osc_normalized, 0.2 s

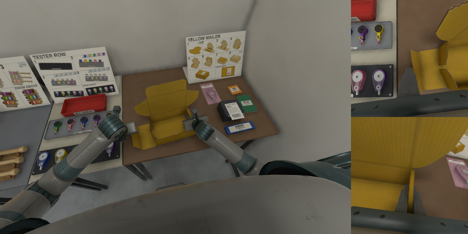R 564 -185 21, 77 7 -64, 9 -100 1, 9. L 479 163 80, 34 4 -94, 10 -100 0, 0. Base. Head -12 58. Camera 115 -13 763, 52 -11 -85, -21 -98 0

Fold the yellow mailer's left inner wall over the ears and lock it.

[0.000, 0.000, 0.000, 0.000, 0.000, 0.000, 0.93, 0.015, -0.008, -0.025, -0.050, -0.005, 0.000, 1.00, 0.000, 0.000, 0.000, 0.000, 0.000]
